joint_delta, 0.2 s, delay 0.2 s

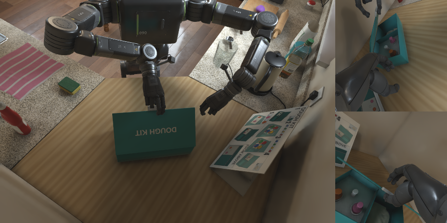R joints 112 26 -113 126 34 -81 111, 472 -40 233, 44 3 -90, 89 5 45, 33, tips 15 23 124, 24 71 125, 7 70 125, -10 40 66, -22 40 59. L joints 103 58 -112 100 121 -49 -45, 452 214 143, -1 0 -100, -29 96 0, 44, tips 15 -17 124, 24 -76 126, 6 -76 125, -10 -40 66, -22 -39 59. Torso joints 394. Base. Camera 925 -196 988, -49 22 -85, 21 97 12

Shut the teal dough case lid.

R470503449554374486546499t500501500i500500500m500501500r500500500l500500500 L500500500500500500500499t500499500i500500500m500500500r500500500l501500499 B500500500
